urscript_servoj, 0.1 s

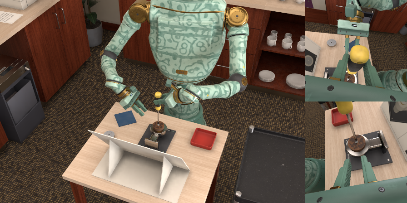R joints 13 36 -21 108 99 -89 154, 395 -153 138, 12 69 -71, 98 -18 -1, 23. L joints 48 12 -46 85 120 -97 -29, 418 -66 253, -30 -78 -55, -94 35 1, 32. Torso joints 457. Base. Camera 1627 203 1342, -73 -18 -66, -22 97 -2
servoj([0.2219, 0.6208, -0.3614, 1.8910, 1.7334, -1.5532, 2.6814]) # right
rq_move(202) # right
servoj([0.8387, 0.2033, -0.7987, 1.4775, 2.0859, -1.7006, -0.5138]) # left
rq_move(180) # left
set_torso([0.457])
set_base([0.000, 0.000, 0.0000])

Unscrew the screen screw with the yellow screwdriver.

servoj([0.8348, 0.1997, -0.8041, 1.4706, 2.0750, -1.6992, -0.5189]) # left
rq_move(254) # left
set_base([0.000, 0.000, 0.0001])
